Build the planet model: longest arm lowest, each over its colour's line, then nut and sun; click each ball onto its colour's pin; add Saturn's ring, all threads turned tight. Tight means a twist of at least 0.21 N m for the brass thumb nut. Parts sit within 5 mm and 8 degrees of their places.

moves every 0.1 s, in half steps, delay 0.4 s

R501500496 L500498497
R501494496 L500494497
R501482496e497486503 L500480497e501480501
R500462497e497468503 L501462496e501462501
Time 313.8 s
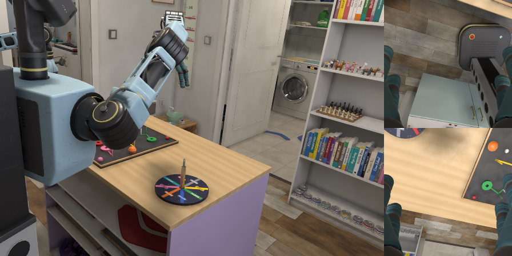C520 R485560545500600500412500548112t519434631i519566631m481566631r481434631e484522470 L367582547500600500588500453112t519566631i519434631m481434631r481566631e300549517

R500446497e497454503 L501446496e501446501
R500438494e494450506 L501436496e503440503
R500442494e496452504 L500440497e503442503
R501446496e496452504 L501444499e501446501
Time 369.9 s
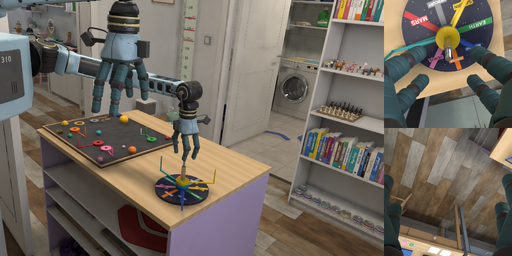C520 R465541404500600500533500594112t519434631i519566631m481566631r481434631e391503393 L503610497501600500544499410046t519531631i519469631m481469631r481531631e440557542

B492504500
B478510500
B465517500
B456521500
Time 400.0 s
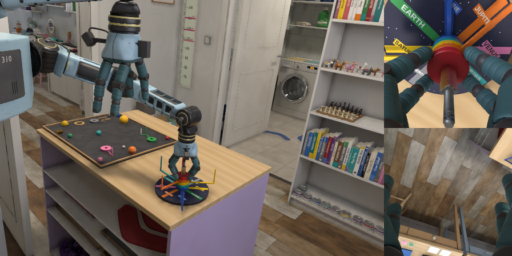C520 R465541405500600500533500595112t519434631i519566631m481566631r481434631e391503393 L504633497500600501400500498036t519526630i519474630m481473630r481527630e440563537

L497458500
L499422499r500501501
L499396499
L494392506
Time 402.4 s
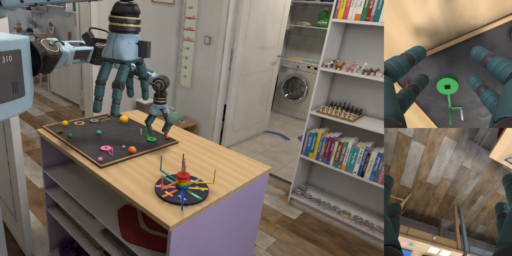C520 R465541405500600500533500595112t519434631i519566631m481566631r481434631e391503393 L471628589500600499408500461046t519531631i519469631m481469631r481531631e401543586

hold
hold
hold
hold
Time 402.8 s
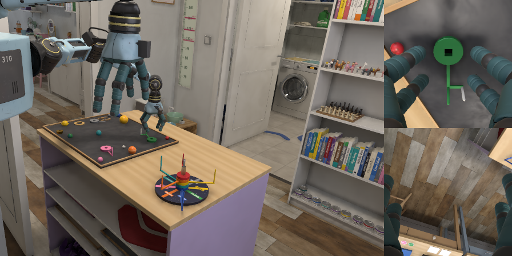C520 R465541405500600500533500595112t519434631i519566631m481566631r481434631e391503393 L466631603500600499410500456046t519531631i519469631m481469631r481531631e399541587

hold
L496528499
L496558499
L494572497
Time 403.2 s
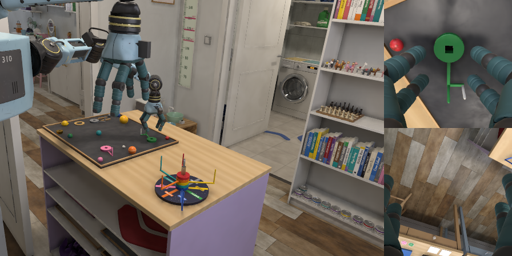C520 R465541405500600500533500595112t519434631i519566631m481566631r481434631e391503393 L466631603500600500410500456046t519531631i519469631m481469631r481531631e399541587

L497564497
L497544497
L497526500
L497512500
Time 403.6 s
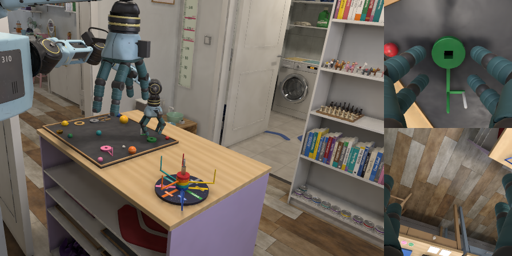C520 R465541405500600500533500595112t519434631i519566631m481566631r481434631e391503393 L466641603500600499410500456046t519531631i519469631m481469631r481531631e402545586

Lt500494500i500506500m500506500r500494500
L497508500t500488500i500512500m500512500r500488500
Lt500495499i500508499m500508499r500493499
Lt500491497i500515496m500515496r500484496
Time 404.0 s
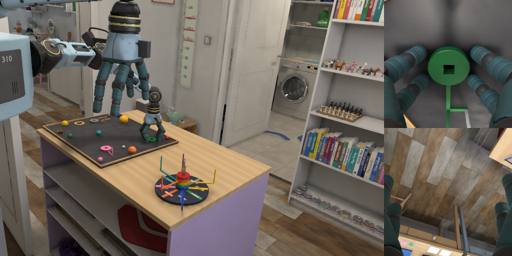C520 R465541404500600500533500595112t519434631i519566631m481566631r481434631e391503393 L466645602501600500410500456046t519531631i519469631m481469631r481531631e404548585

L499504499t500488496i500519493m500520493r500479493
L496476499i500517495m500518495r500482495
L496444499
L497416500
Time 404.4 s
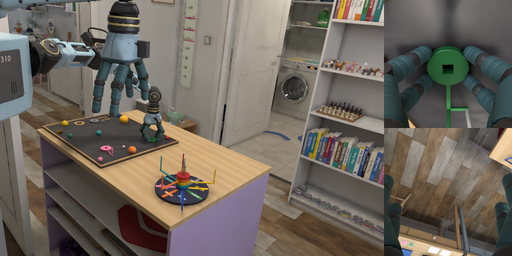C520 R465541405500600500533500595112t519434631i519566631m481566631r481434631e391504394 L466645603501600500410500456030t519523630i519477630m481477630r481524630e404548585

L497410497500500500500i500516495
L496436499
hold
L499492499
